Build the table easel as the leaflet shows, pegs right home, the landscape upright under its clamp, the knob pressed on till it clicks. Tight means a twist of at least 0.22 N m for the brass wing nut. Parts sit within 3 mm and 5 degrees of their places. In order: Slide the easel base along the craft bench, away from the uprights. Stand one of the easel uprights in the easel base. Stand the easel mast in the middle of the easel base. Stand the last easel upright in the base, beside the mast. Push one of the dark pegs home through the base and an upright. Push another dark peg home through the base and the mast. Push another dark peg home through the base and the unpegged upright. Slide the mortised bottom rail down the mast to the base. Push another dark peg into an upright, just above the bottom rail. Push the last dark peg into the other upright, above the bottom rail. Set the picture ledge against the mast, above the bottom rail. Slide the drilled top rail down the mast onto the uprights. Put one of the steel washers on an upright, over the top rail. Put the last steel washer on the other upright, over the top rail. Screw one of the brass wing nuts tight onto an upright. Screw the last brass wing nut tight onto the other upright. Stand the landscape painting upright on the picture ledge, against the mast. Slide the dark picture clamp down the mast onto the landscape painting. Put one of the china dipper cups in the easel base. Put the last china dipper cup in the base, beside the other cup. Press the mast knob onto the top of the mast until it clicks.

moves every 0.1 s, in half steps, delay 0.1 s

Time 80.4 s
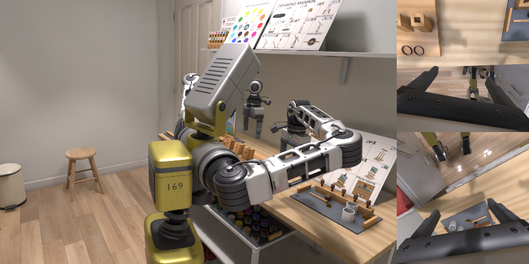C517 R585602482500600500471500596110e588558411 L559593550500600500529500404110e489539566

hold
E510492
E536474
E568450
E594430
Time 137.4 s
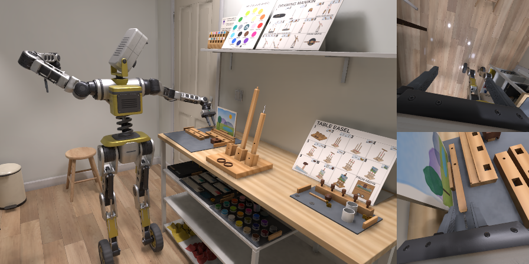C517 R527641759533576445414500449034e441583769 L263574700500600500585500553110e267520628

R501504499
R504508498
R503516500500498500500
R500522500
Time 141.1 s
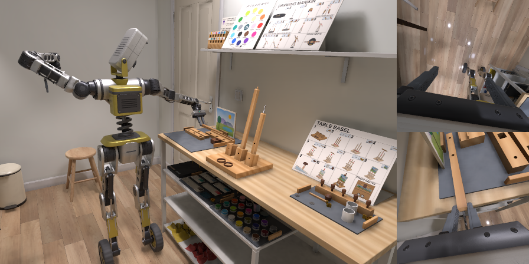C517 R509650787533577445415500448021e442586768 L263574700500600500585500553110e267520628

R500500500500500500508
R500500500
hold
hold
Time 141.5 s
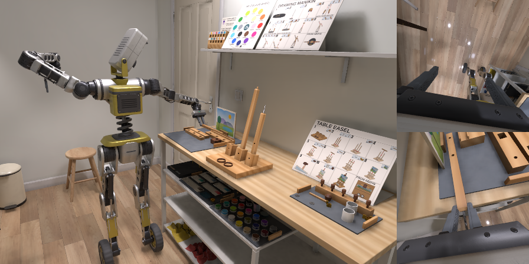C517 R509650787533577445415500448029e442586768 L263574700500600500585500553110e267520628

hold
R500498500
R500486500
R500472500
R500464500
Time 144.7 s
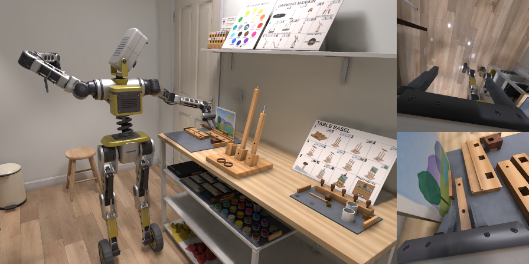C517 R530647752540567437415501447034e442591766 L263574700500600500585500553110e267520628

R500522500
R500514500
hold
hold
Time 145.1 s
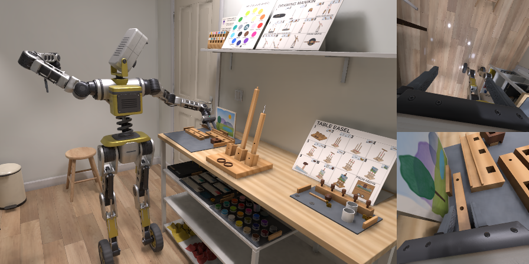C517 R530650752539567437415500447034e443593765 L263574700500600500585500553110e267520628

R500500500500500500466
hold
hold
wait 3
R500482500
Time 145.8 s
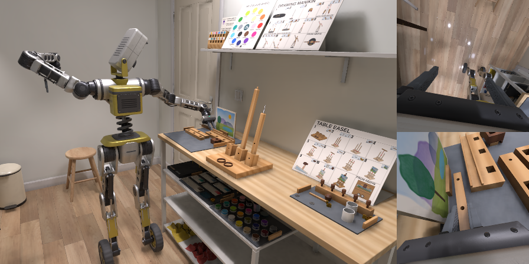C517 R530650752539567437415500447021e443593765 L263574700500600500585500553110e267520628

R499462499500502500500
R487444488503510503500
R473434473507520507500
R446436449513540512500
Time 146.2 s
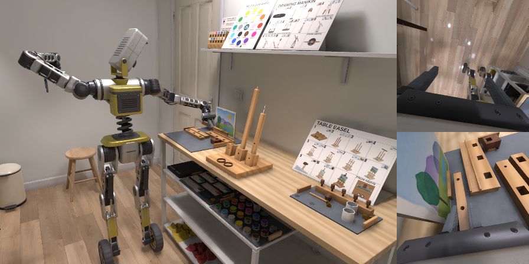C517 R528641751535569436412500452021e440586769 L264574700500600500585500553110e267520628

R423444428521558513500
R414448422528566511500
R417448425530568508500
R428452430534566501500
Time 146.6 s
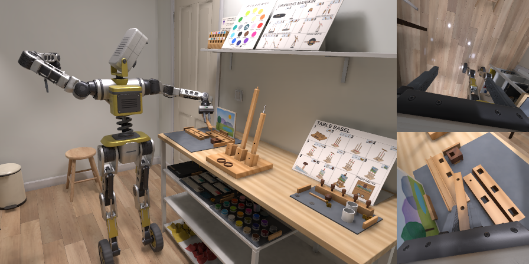C517 R511628736502582442400497492021e439572772 L263574700500600500585500553110e267520628

R443456435535562497500
R460462448529550494500
R475472462522536493500
R489486479512520495500
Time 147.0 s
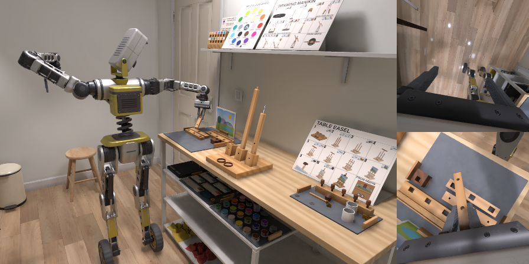C517 R500619723486593466405497532021e443562772 L263574700500600500585500553110e267520628

hold
R501498499
hold
B499500500
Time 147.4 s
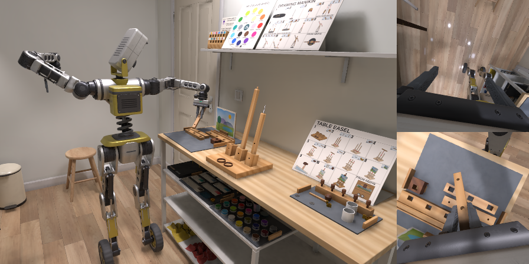C517 R499618721485594471407497538021e444562772 L263574700500600500585500553110e267520628

B493500500
B483500500
B472500500
R503500497 B461500501
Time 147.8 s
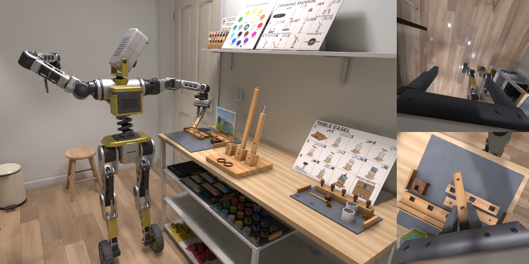C517 R502618718485594470407497537021e448562766 L266574696500600500585500553110e270520622

B452500501
B445500501
B440500501
B437500501
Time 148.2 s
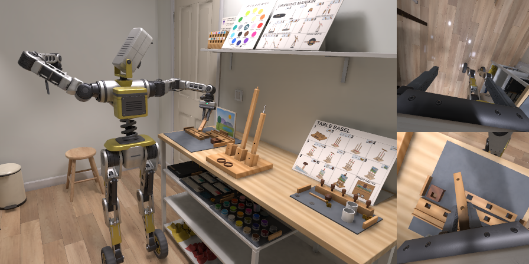C517 R514618699485594470407497537021e460562746 L277574677500600500585500553110e283520602

B435500501
B437500501
B440500500
B446500500
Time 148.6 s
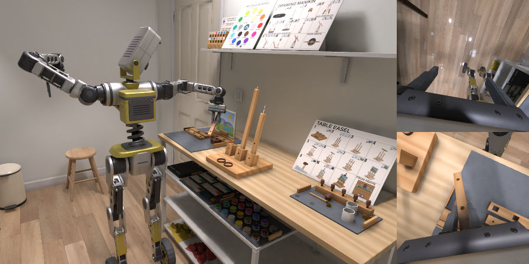C517 R529618675485594471407497537021e475562723 L293574652500600500584500554110e298520578

B453500501
B463500501
B473500500
B484500500
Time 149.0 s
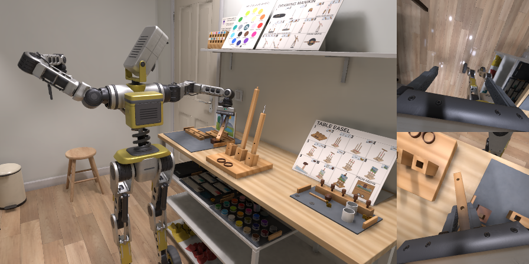C517 R539618659485594471407497537021e484562708 L303574636500600500584500554110e307521563

hold
hold
hold
hold
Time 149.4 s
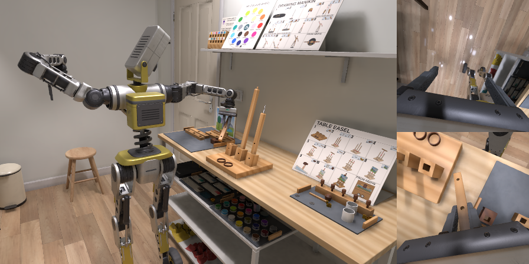C517 R540618658485594470407497537021e484562707 L304574634500600500584500554110e308521562

hold
hold
hold
R496488483511514494500
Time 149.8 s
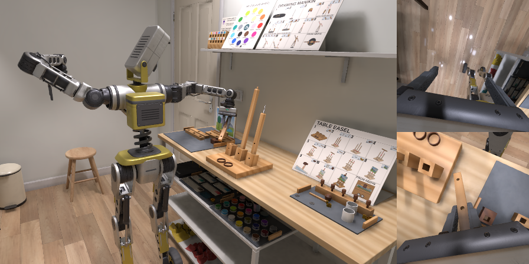C517 R540618657485594470407497537021e484562707 L304574634500600500584500554110e308520562

R493474464522530488500
R496466448530536482500
R503462440532538477500
R511462437531538475500
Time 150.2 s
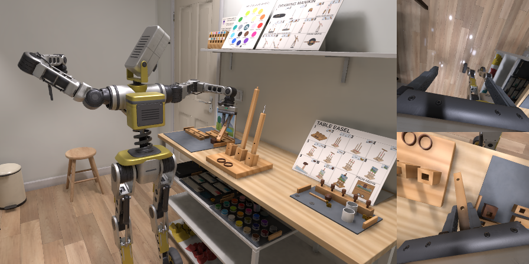C517 R540612649492599490417499556021e494557703 L304574634500600500584500554110e308520562

R518460435531536472500
R525460431533532467500
R534462428530528465500
R538468429528526463500
